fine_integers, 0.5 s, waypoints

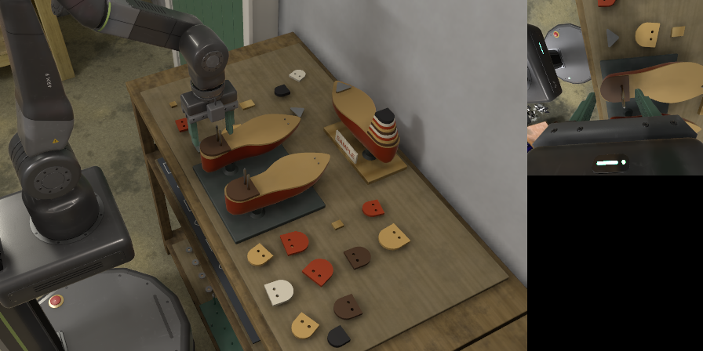R 411 -44 1011, 0 0 -100, 100 1 0, 71. Base. Camera 106 -909 1919, 29 59 -76, 90 -44 0
41054,-4393,101099,22125,22274,39,7135,0,0,0

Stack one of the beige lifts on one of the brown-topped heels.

45400,624,104865,22172,22326,16,7135,14,4,5
